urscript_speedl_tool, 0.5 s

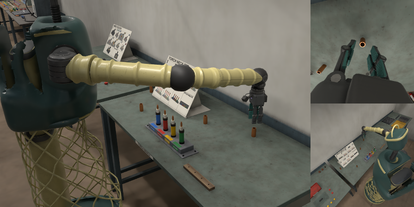R 480 846 1553, 0 100 0, 6 0 -100, 46. Base. Camera 957, -2 43 90, 100 5 0

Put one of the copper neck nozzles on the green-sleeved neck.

speedl(in_tool([-0.002, 0.002, 0.073, 0.00, 0.00, 0.00]), a=5)
rq_move(160)
set_base([0.000, 0.000, 0.000])
